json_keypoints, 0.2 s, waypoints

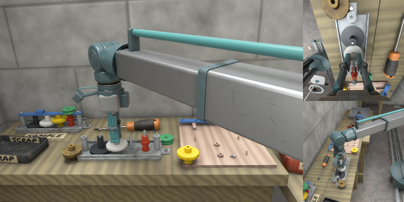R 724 600 46, 0 -1 -100, 100 0 0, 16. Base. Camera 104 440 381, 93 8 -35, 7 -100 -5
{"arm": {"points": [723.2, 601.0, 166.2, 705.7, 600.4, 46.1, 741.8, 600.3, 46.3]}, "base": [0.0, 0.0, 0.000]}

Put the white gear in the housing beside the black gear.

{"arm": {"points": [723.3, 600.9, 166.0, 698.7, 600.2, 45.9, 749.0, 600.2, 46.1]}, "base": [0.0, -0.2, 0.000]}
